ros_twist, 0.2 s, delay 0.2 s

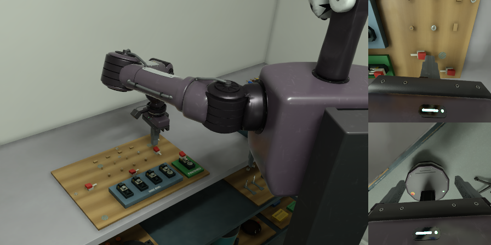R 370 -58 41, 0 0 -100, 0 -100 0, 110. L 504 329 47, -1 0 -100, 90 44 -1, 0. Base. Camera -682 472 888, 83 -17 -53, -15 -99 8

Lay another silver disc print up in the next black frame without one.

right_twist: {linear: {x: -0.002, y: 0.000, z: 0.001}, angular: {x: 0.00, y: 0.00, z: 0.00}}
right_gripper: {position: 0.110}
left_twist: {linear: {x: 0.003, y: 0.004, z: 0.000}, angular: {x: 0.02, y: 0.02, z: 0.02}}
left_gripper: {position: 0.000}
cmd_vel: {linear: {x: 0.000, y: 0.000}, angular: {z: 0.00}}
